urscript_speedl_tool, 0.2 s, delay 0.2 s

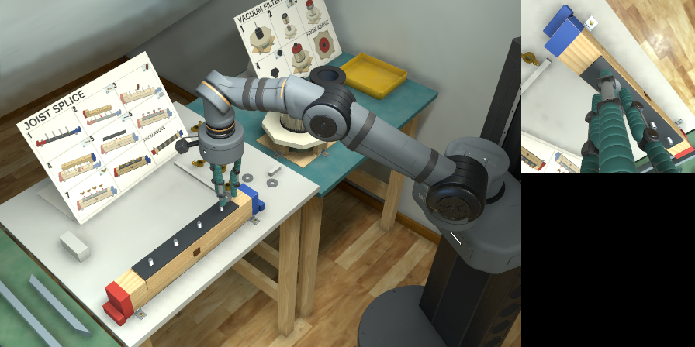R -93 971 956, -1 100 1, 74 1 -67, 29. Base. Camera 1107, -1 69 73, 100 1 0

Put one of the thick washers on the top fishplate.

speedl(in_tool([-0.012, -0.015, 0.053, 0.00, 0.00, 0.00]), a=5)
rq_move(217)
set_base([0.000, 0.000, 0.00])
